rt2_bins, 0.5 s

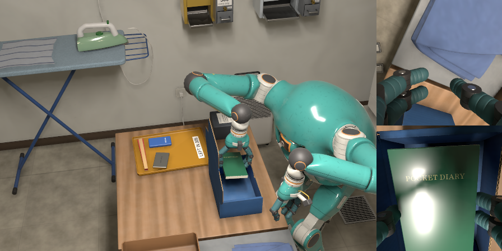R 423 -27 929, 9 -5 -99, -90 43 -10, 79, tips 0 -51 146, 12 46 146, -12 46 146. L 483 301 972, 17 -6 -98, 99 0 17, 24, tips 0 21 145, 12 -20 146, -12 -20 146. Base. Camera 1303 1064 2197, -42 -67 -61, -83 56 -4

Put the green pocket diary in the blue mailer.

0 133 133 121 128 126 128 124 128 128 128 128 128 128 128 128 128 128 128 128 128 128 128 207 128 128 128 128 128 128 128 128 128 128 128 128
